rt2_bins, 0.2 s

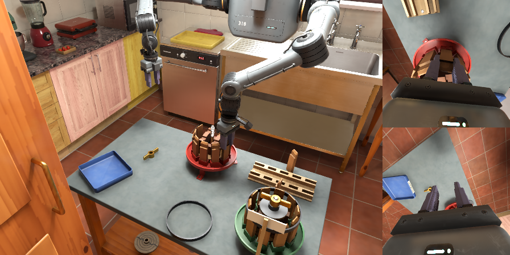R 335 -416 1102, 0 0 -100, -95 30 0, 40. L 445 35 967, 0 0 -100, 95 -30 0, 33. Base. Camera 1360 367 1731, -72 -40 -58, -48 87 0

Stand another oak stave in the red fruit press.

0 128 128 128 128 128 128 148 128 128 128 128 128 128 126 128 128 128
